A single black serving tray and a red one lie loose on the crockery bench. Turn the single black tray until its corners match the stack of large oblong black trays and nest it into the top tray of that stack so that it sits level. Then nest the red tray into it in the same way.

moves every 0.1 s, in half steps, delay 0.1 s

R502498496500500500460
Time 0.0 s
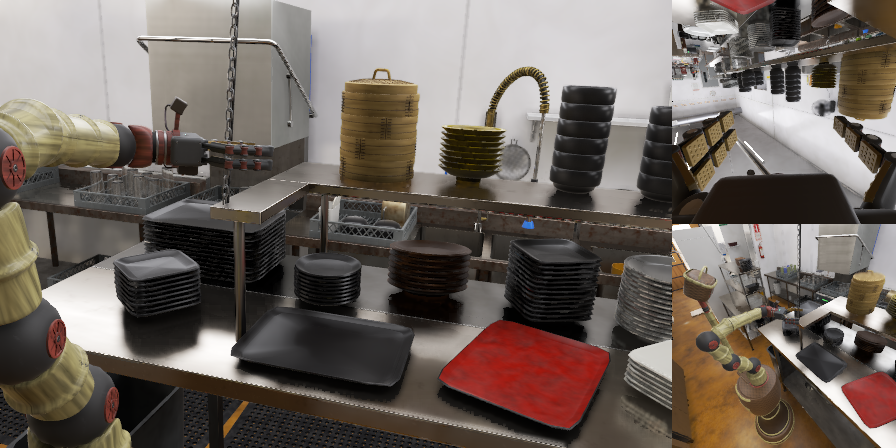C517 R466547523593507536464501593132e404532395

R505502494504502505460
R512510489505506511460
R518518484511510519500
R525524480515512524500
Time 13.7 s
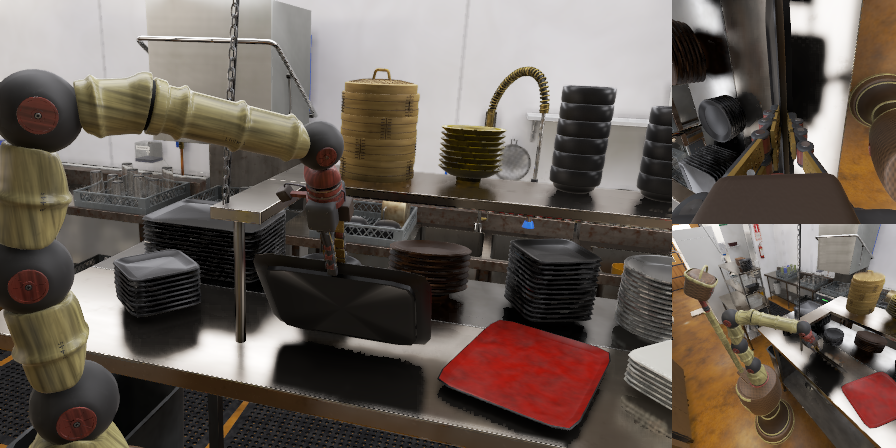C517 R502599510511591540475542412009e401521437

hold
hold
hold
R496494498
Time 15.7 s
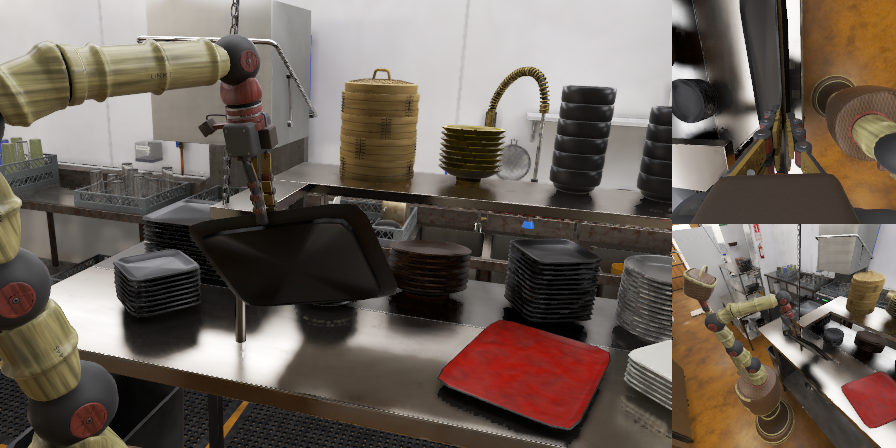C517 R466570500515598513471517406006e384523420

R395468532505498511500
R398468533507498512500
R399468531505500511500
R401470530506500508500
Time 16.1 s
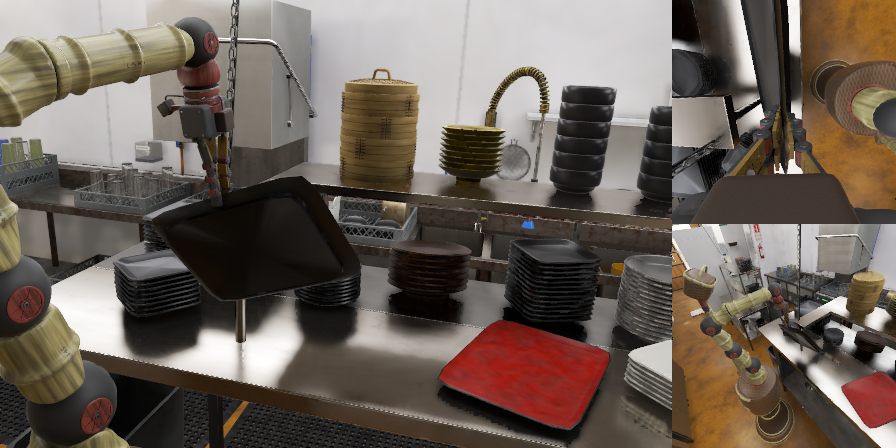C517 R444564507508599514471516406006e387524412

R402470532506498508500
R400470533506498508500
R400472536504500509500
R401474537504500509500
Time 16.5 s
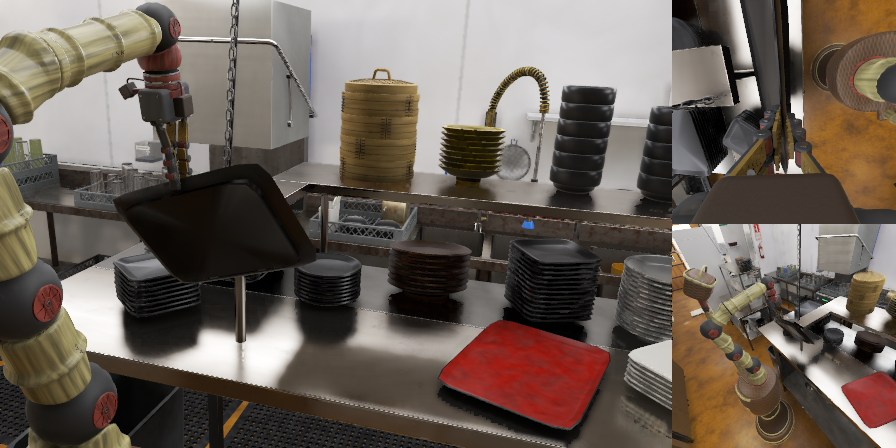C517 R423559514504599516470516406006e394524408

R403474541504500509500
R404476545504500509500
R405476547506500508500
R409478552506500508500
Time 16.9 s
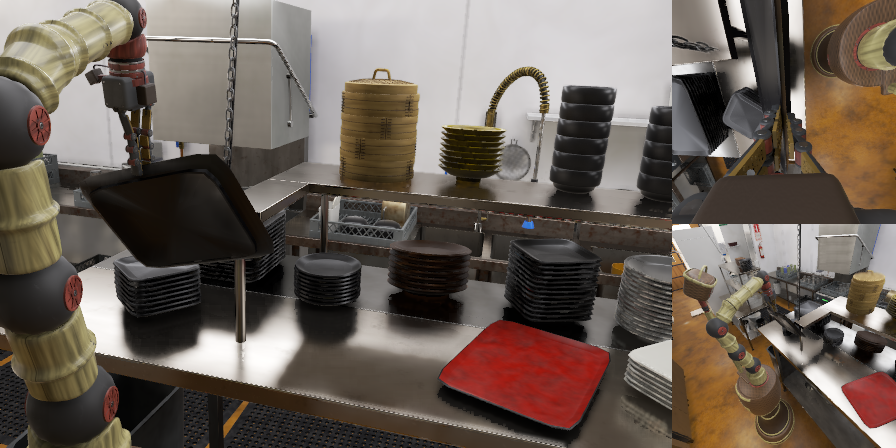C517 R402555524499599517468516407006e402523413

R415478560508500507500
R423482571509502506500
R437484583511502502500
R452486594514500499500
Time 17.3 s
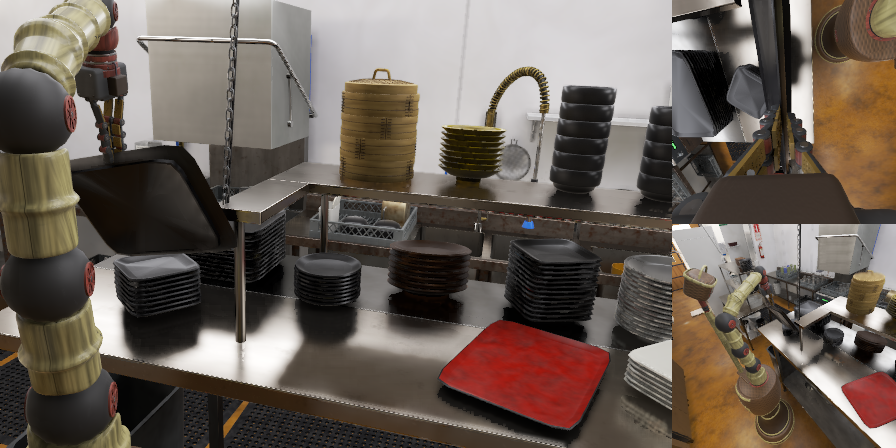C517 R384551538497598520465518408007e405521426

R473486602516498495500
R489488604519498491500
R503492606520498490500
R514494601517498490500
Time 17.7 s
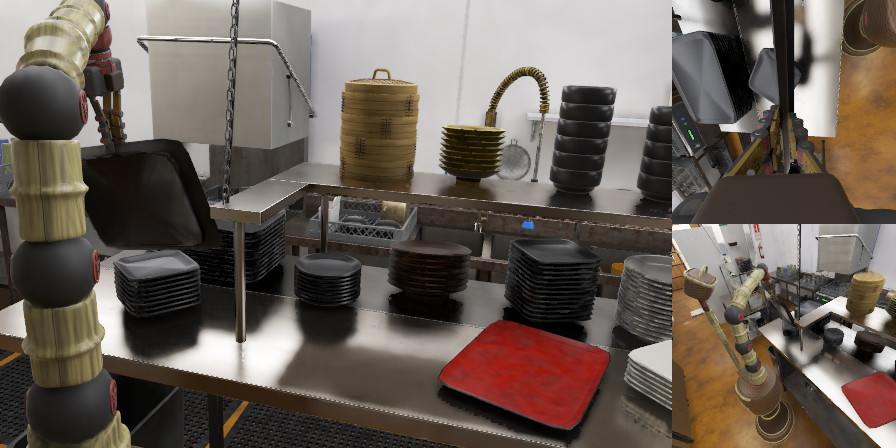C517 R378550560501596529466528410009e401520442

R519494577516498491500
R516494553512498493500
R513494521
hold
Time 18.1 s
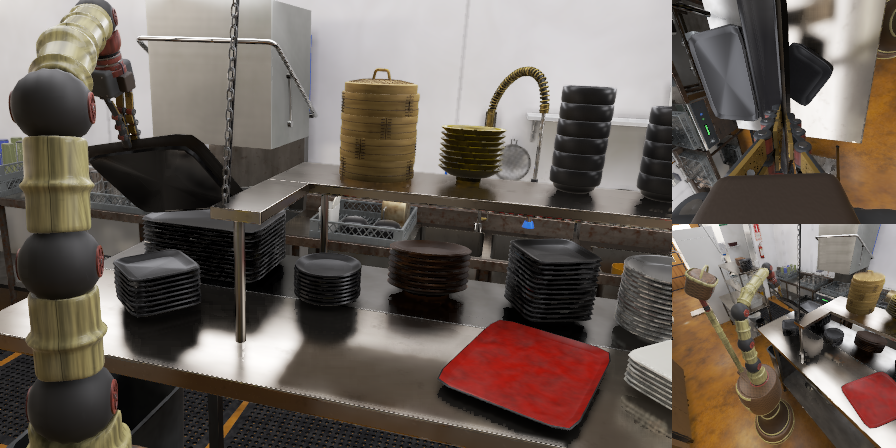C517 R381550576505593536469536412005e399521453

R504494495
R502496496503500498500
R503496500
hold
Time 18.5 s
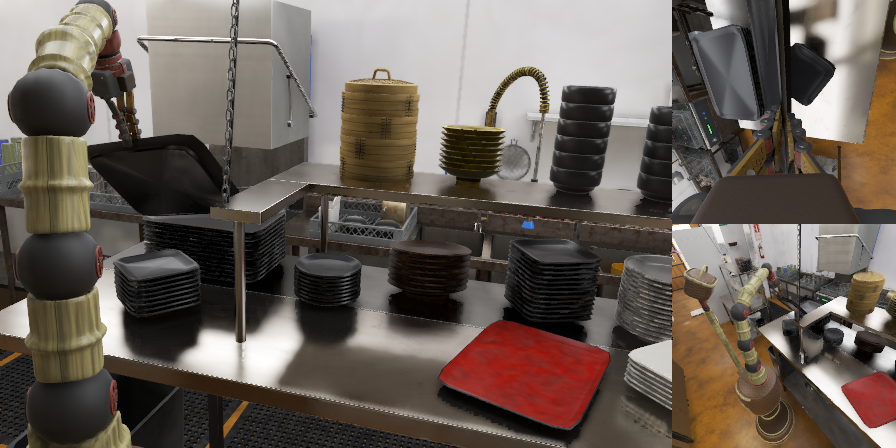C517 R381550576505593537469537413006e399521454

R503494500
R490496507503496500500
R476496522505492504500
R465500550508488504500
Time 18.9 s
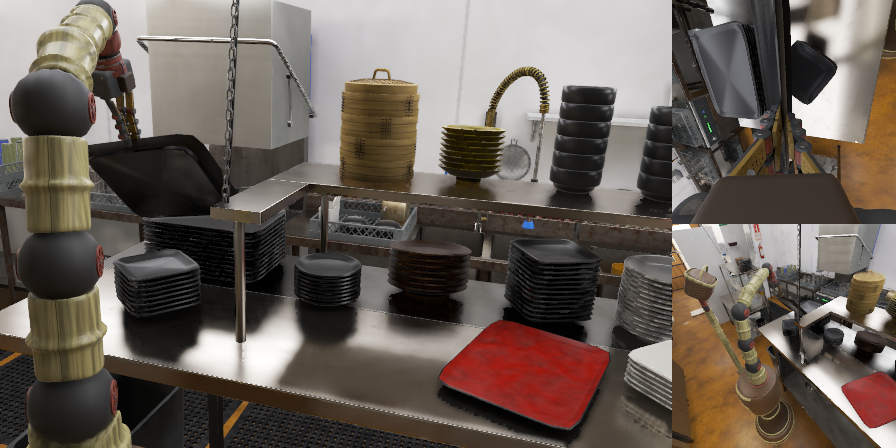C517 R378550579503592538471537412006e398522456

R464504576510484503500
R486510589509486499500
R516512593509490496500
R541508587509494496500
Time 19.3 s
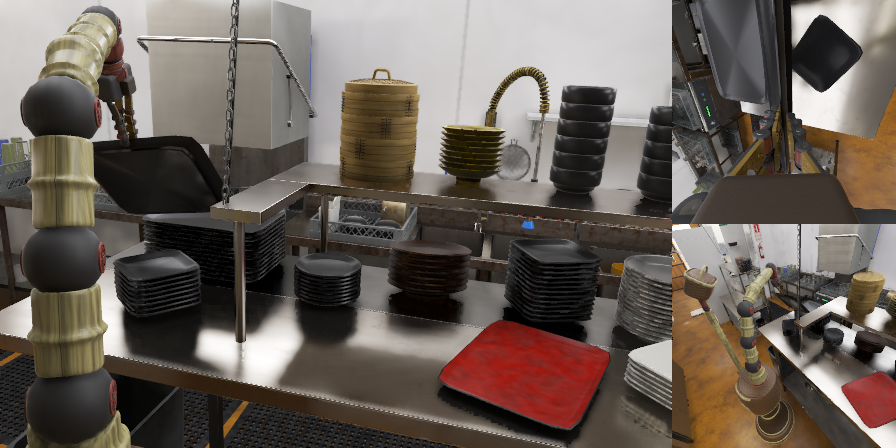C517 R374553595499591541478540411006e396524467

R553504580509496496500
R558502576510498497500
R558506579512500499500
R558508579511500502500
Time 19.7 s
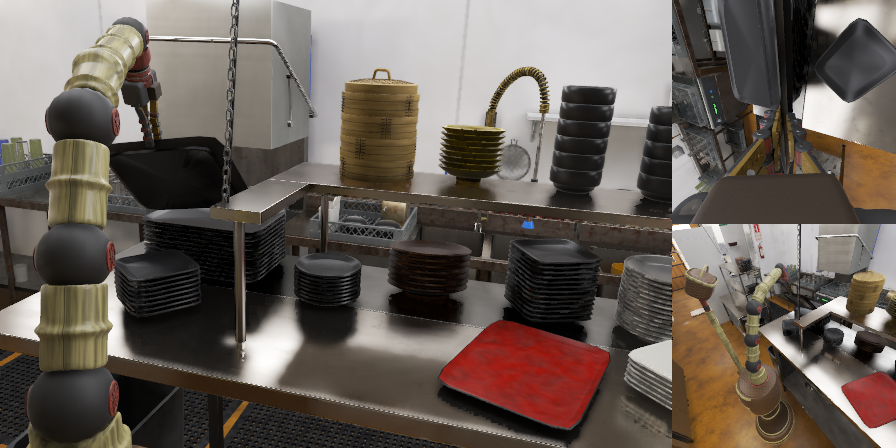C517 R385556615498589546482545413007e397531485

R558512579512500503500
R559514578512500506500
R559516574511502509500
R547512557510502510500
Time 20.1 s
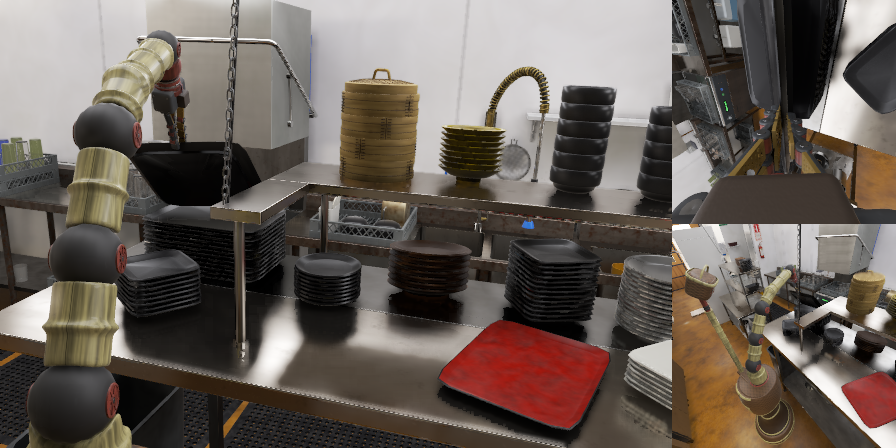C517 R395559631494586550480548415007e401536495

R533508538508502507500
R517498513507500502500
hold
hold
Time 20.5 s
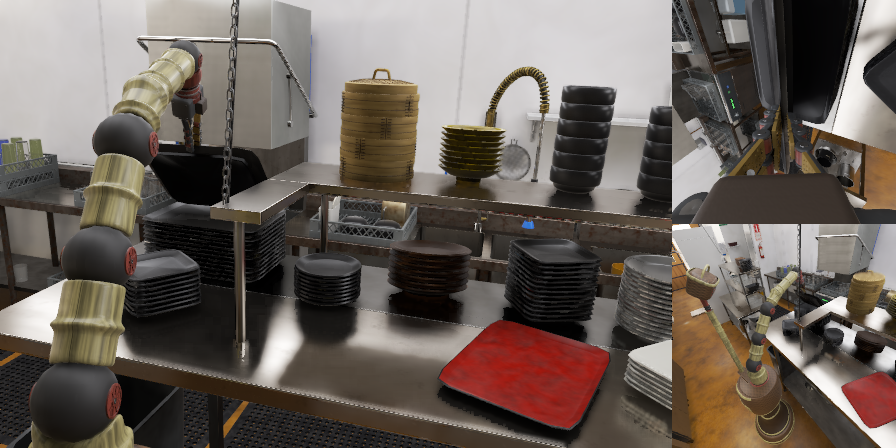C517 R401562639490584553477550417007e405541503

hold
R503498500
hold
R508494501504500502500
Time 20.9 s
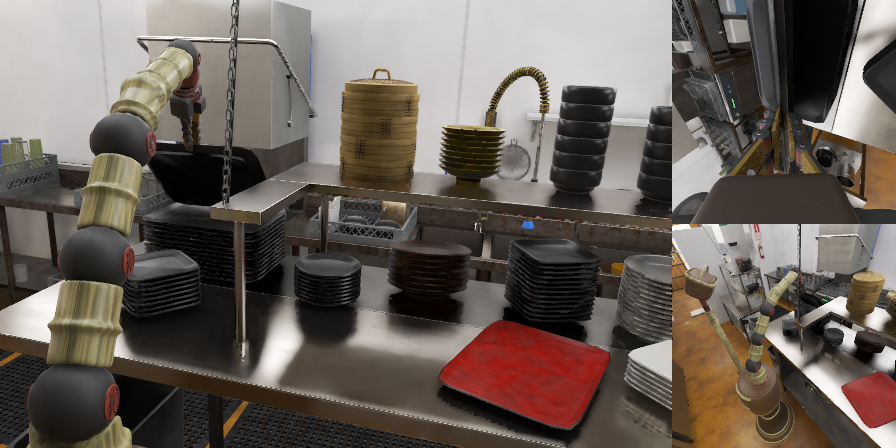C517 R400561638490584553477550417007e405541502

R513484501507498502500
R516484508508498501500
R518496524512500499500
R515510538513500498500
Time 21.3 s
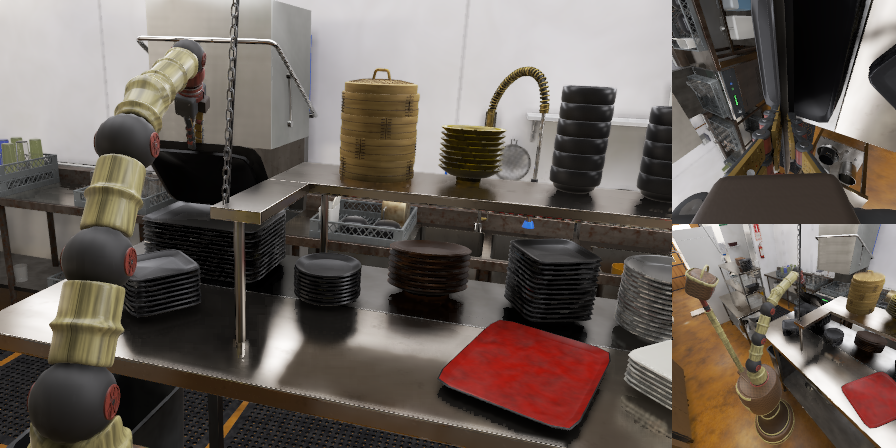C517 R403561642488581557477554419008e406542504

R515518544514500495500
R510522535514500495500
R507524517515500497500
R504524495518500497500
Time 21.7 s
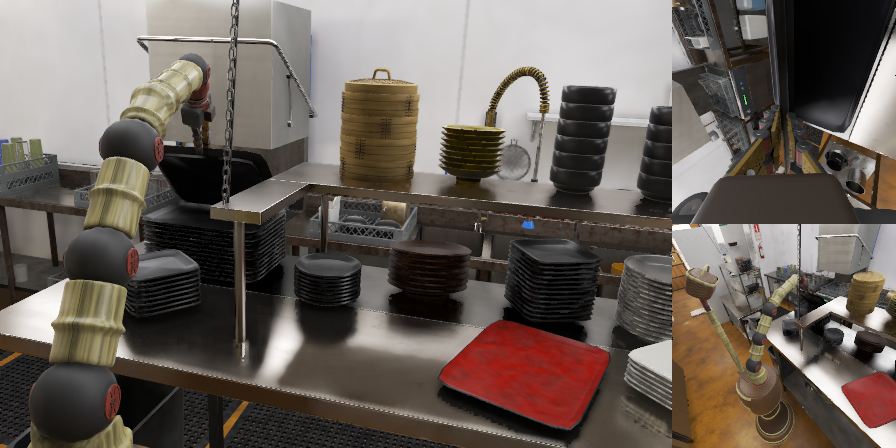C517 R405566650490578562479559422008e406544506

R502532479518502494500
R496540468518502494500
R493550463516500495500
R492558459514500495500
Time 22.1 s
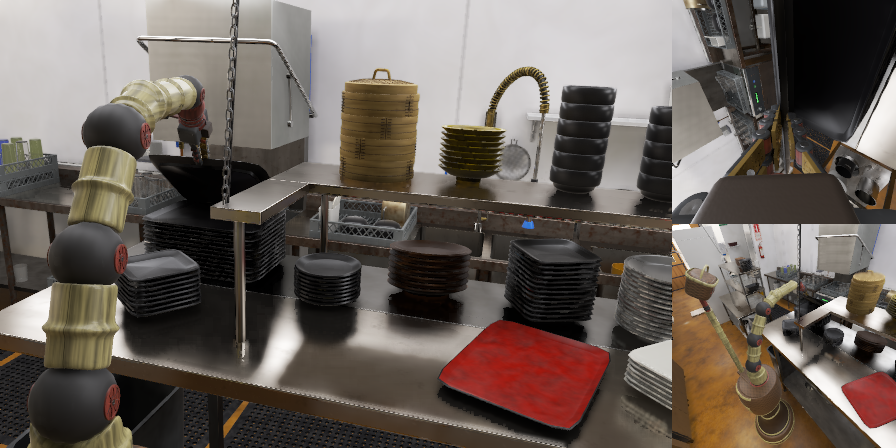C517 R404574646492569572480569431007e405536493

R493562456510500497500
R493564456509500496500
R493566456509500496500e496486474
R493568460509500496500e495490484
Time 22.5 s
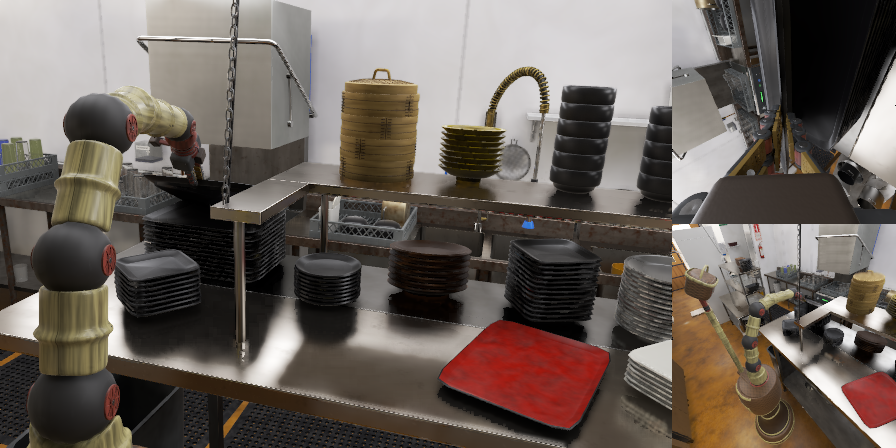C517 R402588638494564577482575437006e404531481

R494568465508500497500
R496572474506500498500
R500566483
R501556492
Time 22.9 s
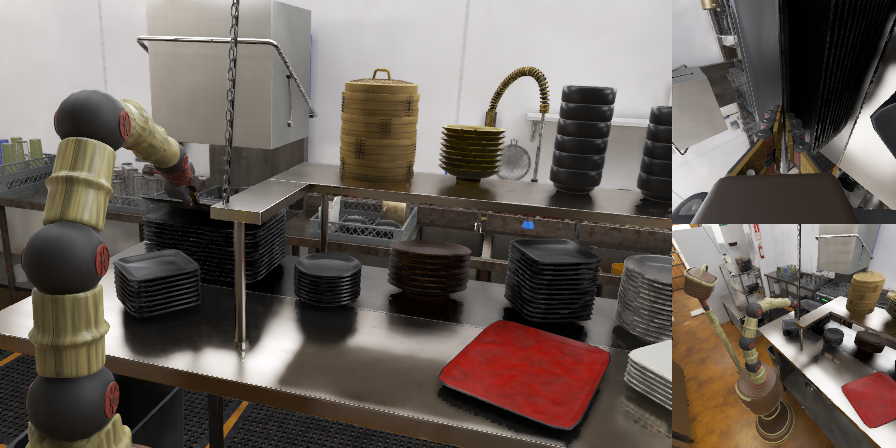C517 R400605632495559581484579441004e403530477

R502544496
R503530498
R504520495
R504512495
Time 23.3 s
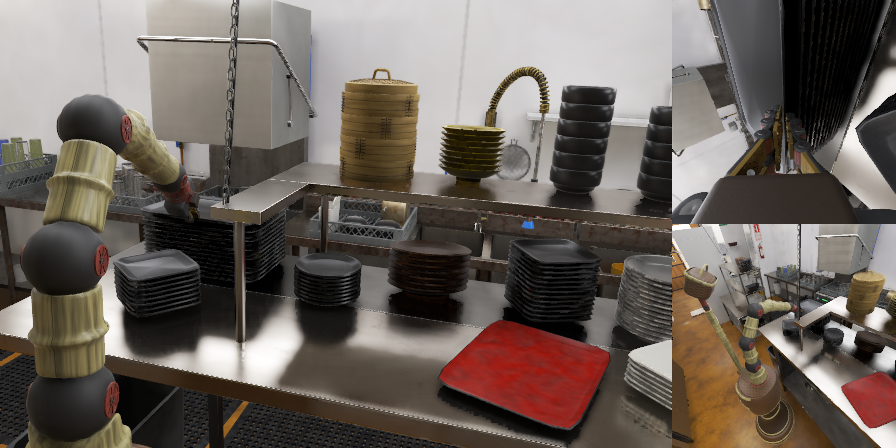C517 R400613632496559581485579441005e403531478

R503506498
R502502499
hold
hold
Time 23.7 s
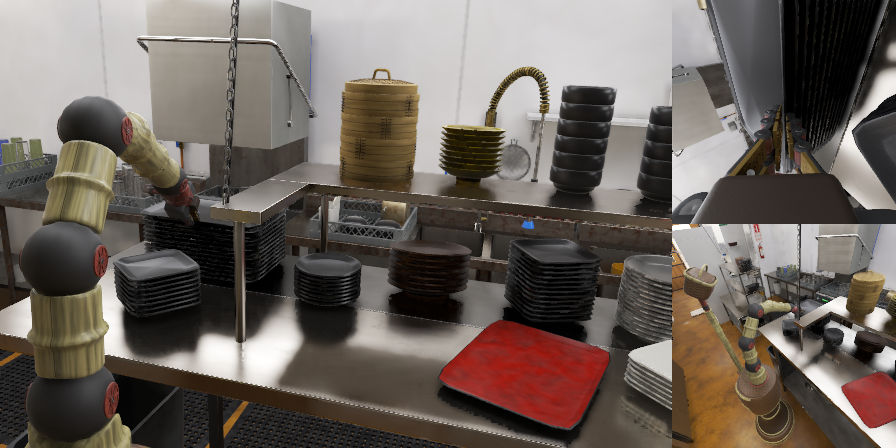C517 R400614631496559581485580441005e403532479

R502500499497500502522
R503496500494500505500
R502492503492500506500
R503490508489500505500
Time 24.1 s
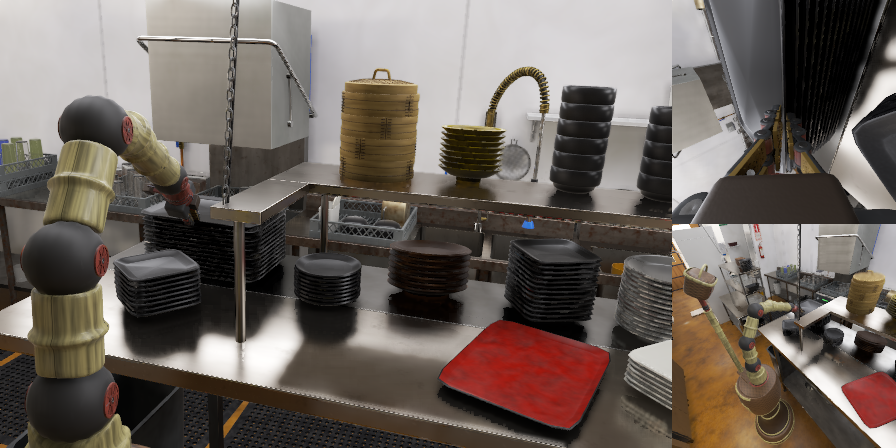C517 R400614632495561579484578439007e403532480

R504486509483500507500
R505488511479500508500
R505490511478500506500
R503494508478500506500
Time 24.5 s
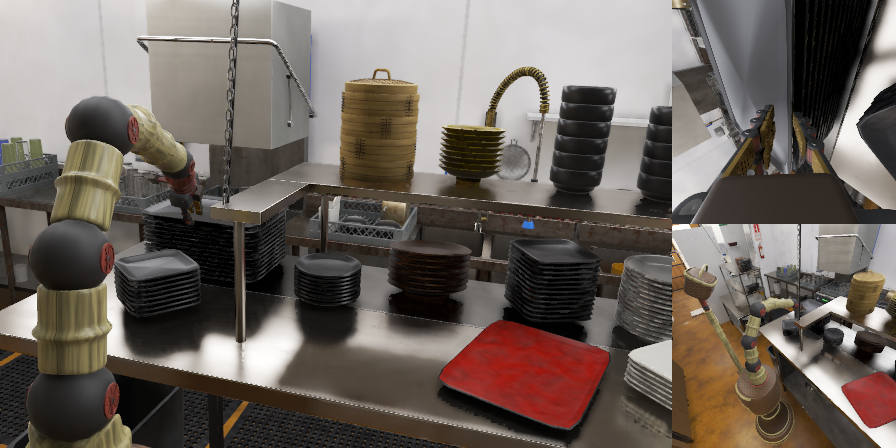C517 R401612634492571570481567429028e404533485

R504494505478500506500
R503494500479500505500
R502490493486500505500
R501484487
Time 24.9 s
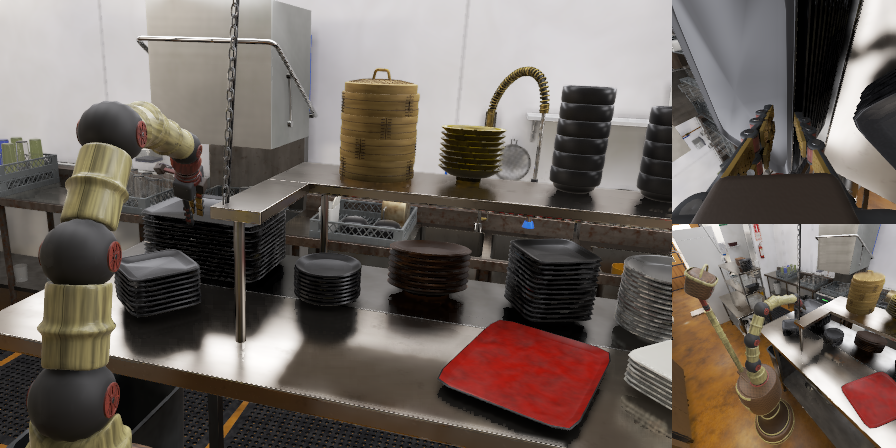C517 R401612635489580559478556420028e405535490

R499480481
R497474475
R495470469
R493464463
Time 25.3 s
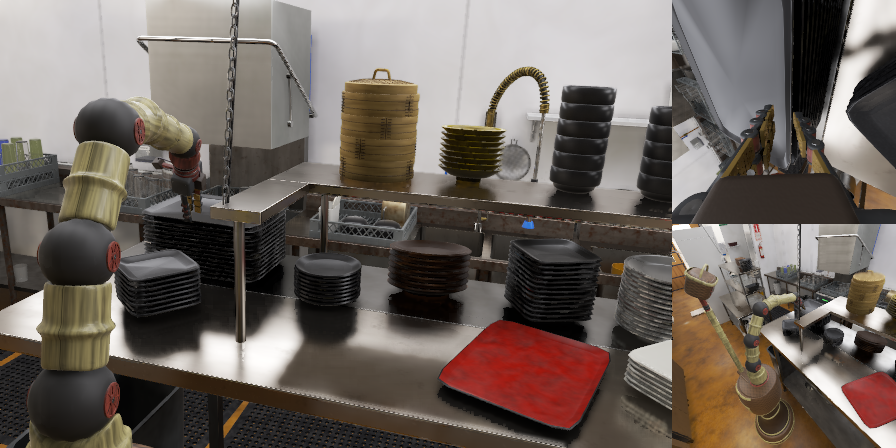C517 R400608632489580559478556420028e404533488

R489454451
R485442439
R486440436
R488446442
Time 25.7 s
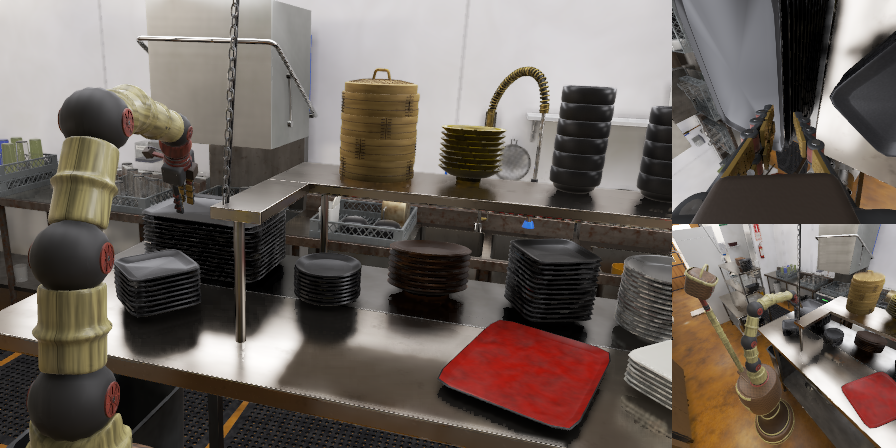C517 R397599621489580559478556420028e403529477

R495468466
hold
R504502502
hold
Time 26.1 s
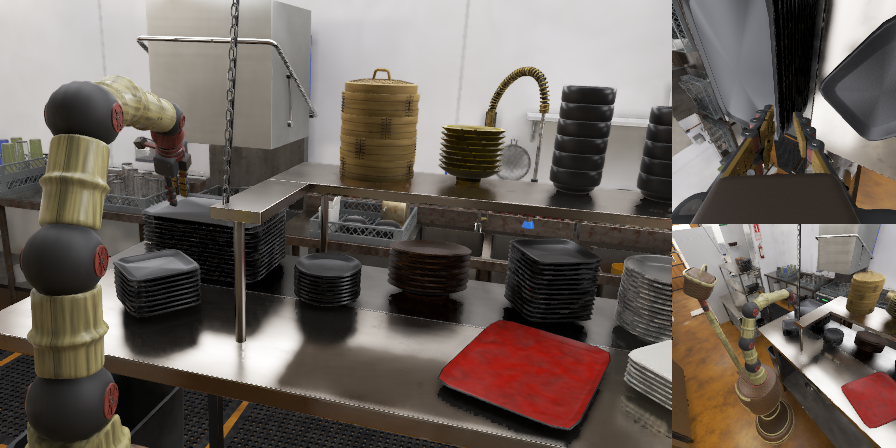C517 R396593615489580559478556420028e403526470

hold
hold
R503492490
R506494491
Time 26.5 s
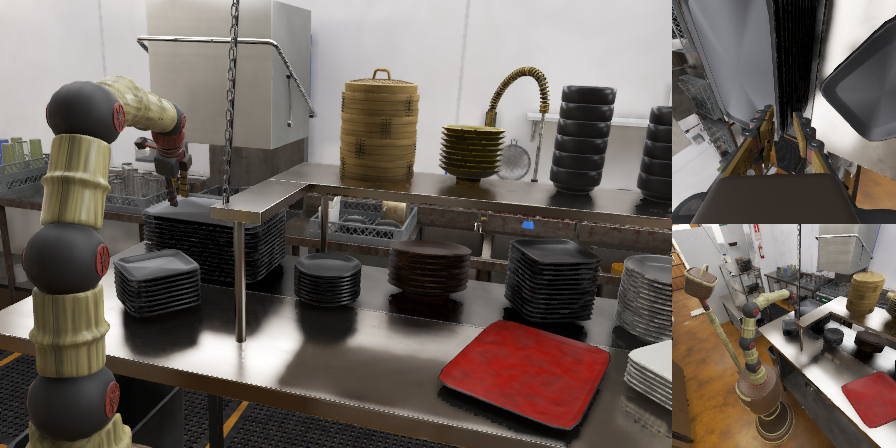C517 R396593616489580559478555420028e403526470

R508494494
hold
hold
hold
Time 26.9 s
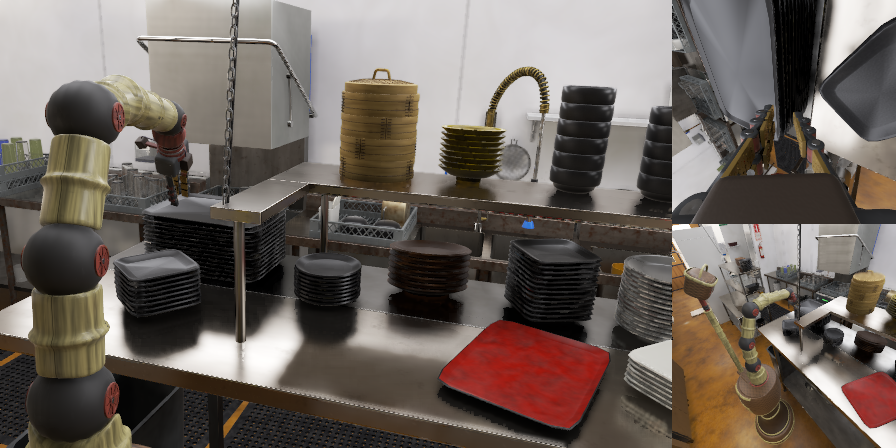C517 R396593615489580558478555420028e403526470

hold
R499508518500506493472
R493520542499510488500
R490528557497512485500
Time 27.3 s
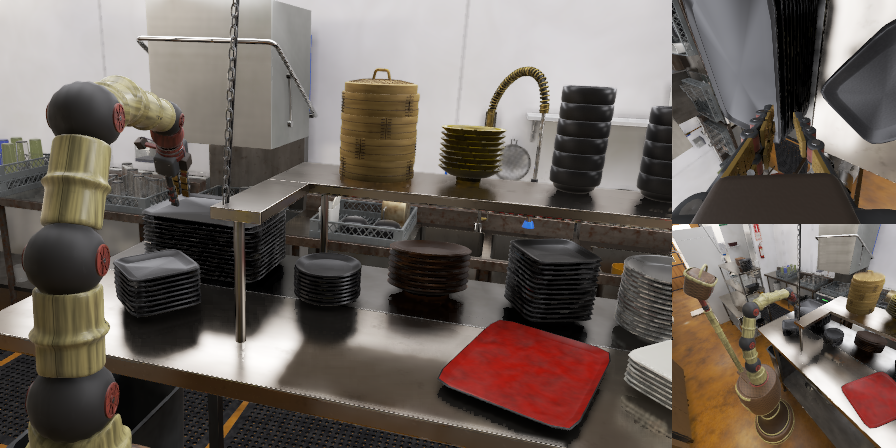C517 R396595619494581558477556420028e402527475

R491528559498512484500
R492524553499512486500
R493522548499512486500
R494520546499510486500
